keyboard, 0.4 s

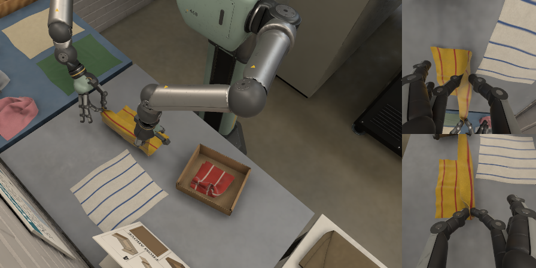R -299 1082 736, 46 79 -40, -60 -5 -80, 0, tips 0 -6 145, 23 78 145, 0 9 148, -23 87 141. L -122 1080 594, -14 99 10, -61 -1 -79, 0, tips 0 8 146, 23 -77 145, 0 -9 148, -23 -77 145. Base. Camera 1202, 7 86 50, 100 -8 0

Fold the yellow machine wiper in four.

R> d12 f9 w15 k1 j2 L> d11 f10 w15
